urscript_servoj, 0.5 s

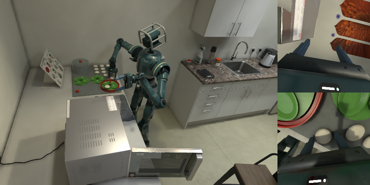R joints 74 93 -103 136 69 -69 16, 253 -348 934, -1 1 -100, 51 -86 -1, 67. L joints 42 44 -12 125 23 -70 122, 560 291 1308, 100 -2 -9, 9 -2 100, 88. Torso joints 485. Base. Camera 1120 1242 2056, -51 -63 -59, -82 56 11
servoj([1.2868, 1.6259, -1.8022, 2.3770, 1.2044, -1.2115, 0.2802]) # right
rq_move(99) # right
servoj([0.7255, 0.7614, -0.2051, 2.1828, 0.3963, -1.2255, 2.1249]) # left
rq_move(51) # left
set_torso([0.485])
set_base([0.000, 0.000, 0.0000])

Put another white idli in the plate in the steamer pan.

servoj([1.2701, 1.6140, -1.8137, 2.3655, 1.1826, -1.1903, 0.2901]) # right
rq_move(136) # right
